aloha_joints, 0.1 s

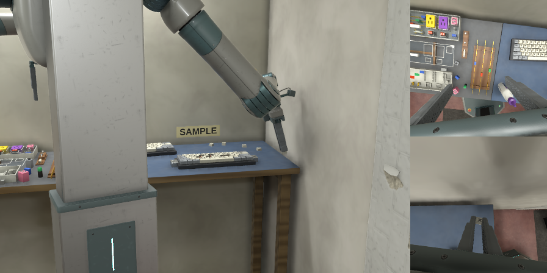R joints -21 37 42 88 25 -92 80, 215 -790 868, -12 -26 -96, -91 41 0, 16. L joints 77 14 -87 96 77 -91 81, 568 -18 1073, 0 0 -100, 0 -100 0, 128. Torso joints 915. Base. Camera -1197 267 1334, 87 -44 -24, -45 -89 0
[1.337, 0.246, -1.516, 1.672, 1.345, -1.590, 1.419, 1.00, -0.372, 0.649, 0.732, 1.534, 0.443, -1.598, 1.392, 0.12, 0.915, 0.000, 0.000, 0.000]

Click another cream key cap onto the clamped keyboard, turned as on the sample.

[1.337, 0.244, -1.517, 1.669, 1.345, -1.590, 1.418, 1.00, -0.475, 0.707, 0.720, 1.569, 0.699, -1.528, 0.989, 0.08, 0.915, 0.000, 0.000, 0.000]
